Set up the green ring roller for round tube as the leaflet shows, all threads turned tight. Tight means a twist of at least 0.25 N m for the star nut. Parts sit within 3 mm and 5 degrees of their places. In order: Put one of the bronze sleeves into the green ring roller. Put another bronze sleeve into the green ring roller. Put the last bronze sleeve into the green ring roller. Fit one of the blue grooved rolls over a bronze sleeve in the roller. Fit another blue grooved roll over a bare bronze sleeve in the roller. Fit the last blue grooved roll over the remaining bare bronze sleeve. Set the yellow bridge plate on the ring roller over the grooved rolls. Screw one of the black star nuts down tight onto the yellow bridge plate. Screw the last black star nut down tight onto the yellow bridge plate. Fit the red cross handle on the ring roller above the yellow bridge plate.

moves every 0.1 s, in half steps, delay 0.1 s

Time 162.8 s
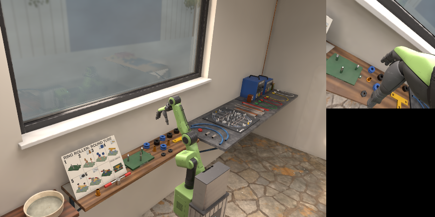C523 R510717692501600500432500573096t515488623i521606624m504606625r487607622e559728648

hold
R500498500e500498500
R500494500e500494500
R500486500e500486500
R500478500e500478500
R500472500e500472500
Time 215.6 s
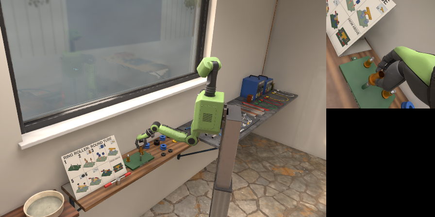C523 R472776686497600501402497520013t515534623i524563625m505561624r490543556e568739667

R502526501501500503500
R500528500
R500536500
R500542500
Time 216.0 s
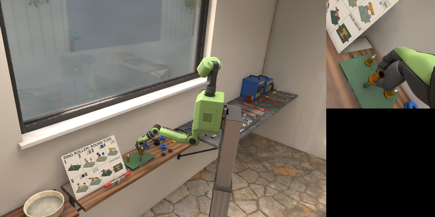C523 R472781686496600502402496520013t515534623i524563625m505561624r490543556e569740667

R500546500
R500544500
R500544500
R500544500
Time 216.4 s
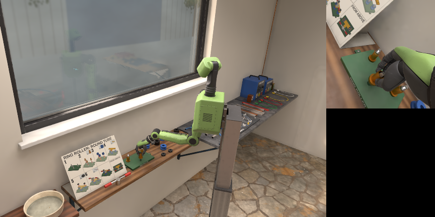C523 R472791686496600502402496520013t515534623i524563625m505561624r490543556e569740667

R500534500
R500522500
hold
R500502500
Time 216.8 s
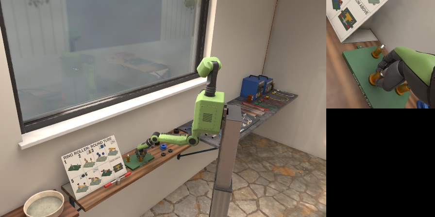C523 R472797686496600502402496520013t514534623i524563625m505561624r490543556e569740668

Ri497485494
hold
Rt502517494i498489496m500492496
Rt501506498i499496499m500497499
Rt500499500i500501500m500501500
Rt500498500i500502500m500502500
Rt500497500i500503500m500503500
Rt500496500i500504500m500504500
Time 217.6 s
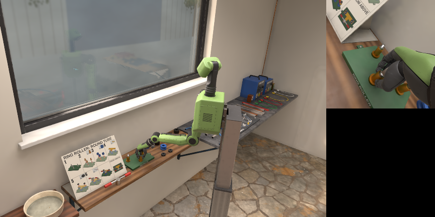C523 R472797686496600502402496520018t514531623i525565625m505563624r490543556e569740668

Rt500492500i499507500m501508500r500498504
Rt500493501i499504501m501506501r500497506
Rr500498508
Rt501498501
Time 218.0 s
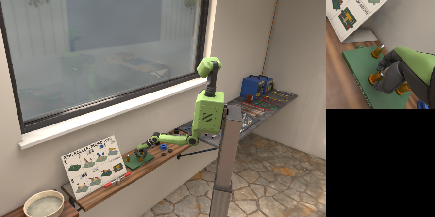C523 R472797686496600502402496520030t514525623i524571625m506570625r490541559e569740668

Rr500500504
R500488500
R500472500499502502500r500500502
R502454501498504504500
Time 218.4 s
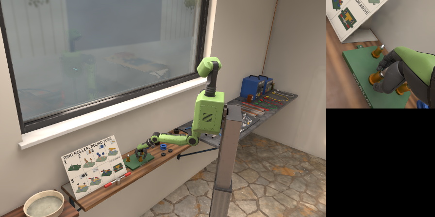C523 R472796686496600502402496520033t515523624i524571626m506571625r490540565e569740667

R502442501497504505500t500497500i500503500m500503500
R502436505498506508500t500488500i500512500m500512500
R503438517500508509500t500483500i500517500m500517500
R511456547506510507500i500514499
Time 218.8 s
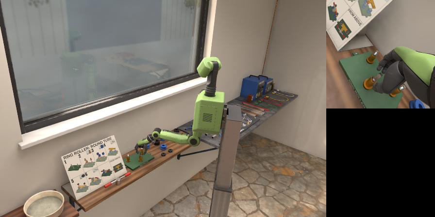C523 R472785687492600501403492523039t515520625i524574626m506574625r490540566e571740667

R517478578509512504500
R521502602512516503500
R519514612511518505500i500501500
R518522614509518504500
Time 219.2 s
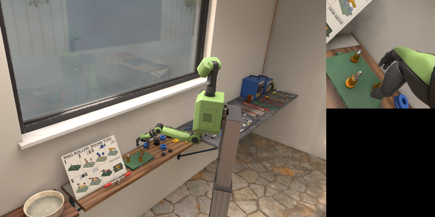C523 R475780701488599507406487531067t515506625i524588625m506588625r490540566e575740676

R515522612508518506500
R515520612507516508500
R516520613507516508500
R517524607504516506500
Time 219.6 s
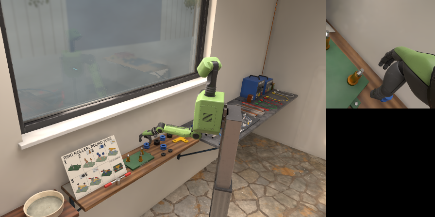C523 R478785726485598515412480542068t515506624i524588625m506588625r490540566e579736693

R515528593501516507500
R512528560497514505500
R507524532497510503500
R504514511
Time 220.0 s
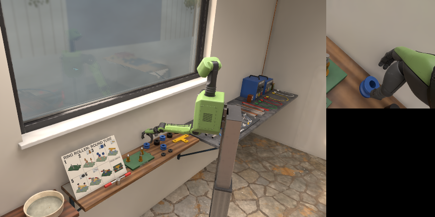C523 R481790742483597517417477551068t515506624i524588625m506588625r490540566e578734699

hold
hold
R499508502500500500500
R499518502498502499500
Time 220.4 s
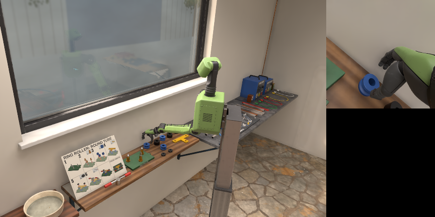C523 R481792743483597516418477552068t515506624i524588625m506588625r490540566e577733700

R497530503496502498500
R497540503496502498500
R497544501496502498500
R500542500
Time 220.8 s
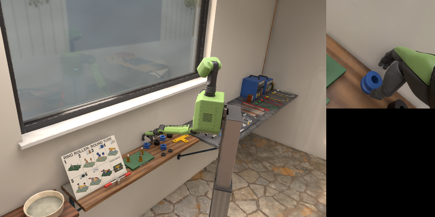C523 R481799744484598514419479554068t515506624i524588625m506588625r490540566e573733698

R499530502498500499500
R500520500
R498508499
hold
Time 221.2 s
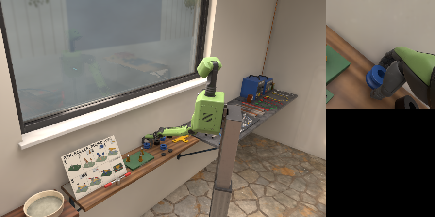C523 R481804744484598513419480554068t515506624i524588625m506588625r490540566e570733698

hold
R500502500t500504500i500495500m500496500
Rt500512500i500488500m500488500
Ri500488500m500488500
Rt500511500i500489500m500489500
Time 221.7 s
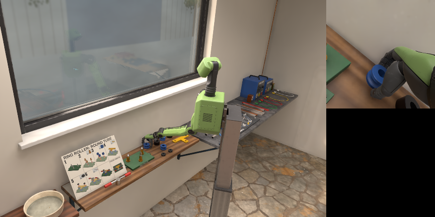C523 R481805744484598513419480554059t515509625i524584625m506584626r490540566e570733698

R501500498t500503500i500498500m500498500
Rt501516498i499493499m500494498r500500498
Rt503529494i498487498m500489496r500500497
Rt503532492i498484497m500486495
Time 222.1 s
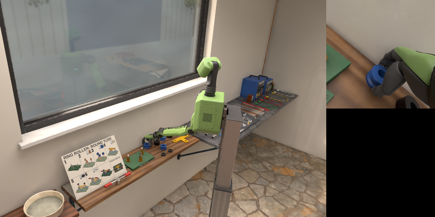C523 R481805744485598513419480555049t515514625i524579626m506577626r490540566e570733698

Rt504532491i498480496m500485496r500500497
Rt503526493i498480496m500486497r500500497
Rt503523494m500487497
Rt502521494i499484497m500489497r500500497
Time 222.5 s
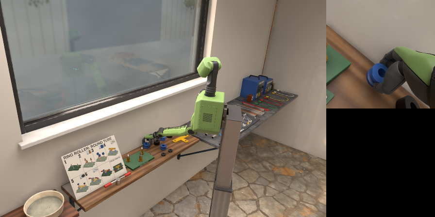C523 R480804744485598513419480554036t515523623i524576625m506572624r490540561e570733698

Rt502517496i499487498m500491498
R504500502t502513498i499489499m500493499r500501497
R502490501503498499500t502511498i498490499m499494499
R499478497506494501500t501510499m499495499r500501498
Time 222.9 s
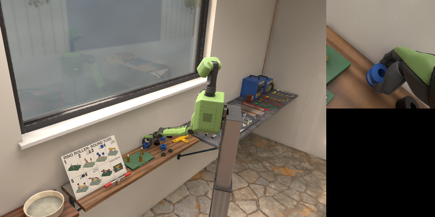C523 R481804744485598513418480554036t515522624i524576625m507571625r490541558e570733698

R489460482507490503500t501510498i499491498r500501498
R481450460505488503500m500497499
R466446434504486502500m500498500r500501499
R452448418502484501500t501511498i499492499r500501499
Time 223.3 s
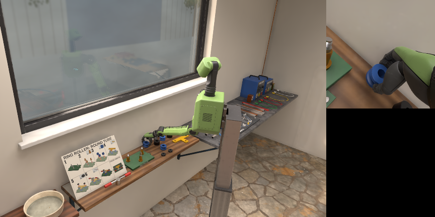C523 R478797739484597516415478548037t515520624i524575625m506570624r490542556e573735695

R439446417499484502500t501513498i499491499m500497500
R432444423499486502500m500497499
R433446425498486504500
R440454420498484504500t501512498i499492499
